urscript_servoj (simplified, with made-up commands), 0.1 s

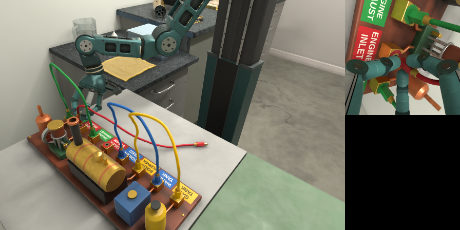R joints 30 26 72 9 -106 -32, 551 -175 82, 61 20 -77, 79 -7 61, 13, tips 0 -12 150, 13 8 151, -14 8 151. Torso joints 833. Base. Camera 806 468 581, -59 -53 -61, -69 72 5
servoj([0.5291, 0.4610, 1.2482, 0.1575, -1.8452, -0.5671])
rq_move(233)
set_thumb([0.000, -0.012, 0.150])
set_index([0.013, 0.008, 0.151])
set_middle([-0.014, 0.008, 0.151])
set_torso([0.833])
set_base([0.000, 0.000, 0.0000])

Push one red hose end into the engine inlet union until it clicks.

servoj([0.5301, 0.4597, 1.2273, 0.1567, -1.8246, -0.5717])
rq_move(255)
set_thumb([0.000, -0.013, 0.150])
set_index([0.009, 0.005, 0.149])
set_middle([-0.008, 0.005, 0.149])
set_base([0.000, 0.000, -0.0003])
